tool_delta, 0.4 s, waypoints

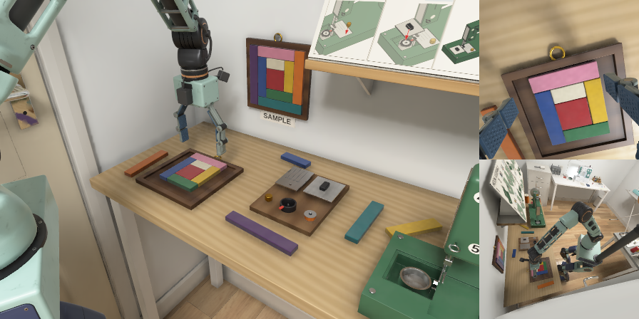R -113 421 805, 0 100 1, 79 1 -61, 120. Base. Camera 1248, -2 51 86, 100 3 0

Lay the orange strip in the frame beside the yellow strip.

R414365494500499493500 B500500500
